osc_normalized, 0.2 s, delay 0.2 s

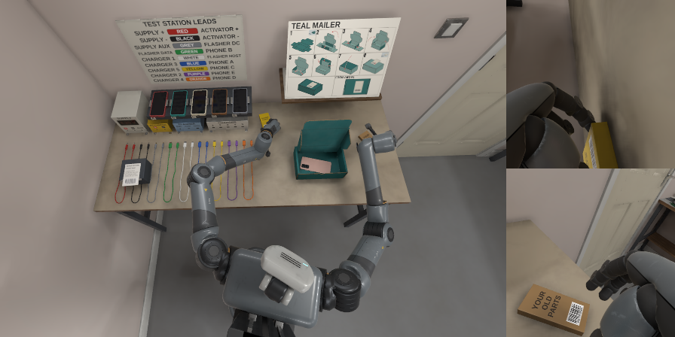R 750 -355 948, 22 16 -96, 63 -78 2, 82, tips 17 -3 124, 28 96 125, 6 96 125, -17 96 121. L 801 169 842, 59 48 -65, -69 71 -9, 35, tips 16 -10 123, 26 -77 125, 6 -45 63, -14 -42 57. Base. Camera 67 38 1940, 39 13 -91, 23 -97 -3

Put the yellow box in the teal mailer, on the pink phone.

[0.000, 0.000, 0.000, 0.000, 0.000, 0.000, -0.70, 0.000, 0.000, 0.000, 0.000, 0.000, 0.000, 0.000, 0.000, 0.000, 0.000, 0.000, 0.000, -0.170, -0.063, -0.005, 0.000, 0.000, 0.000, 0.60, 0.000, 0.000, 0.000, 0.000, 0.000, 0.000, 0.000, 0.000, 0.000, 0.000, 0.000, 0.000, 0.000, 0.000, 0.000]
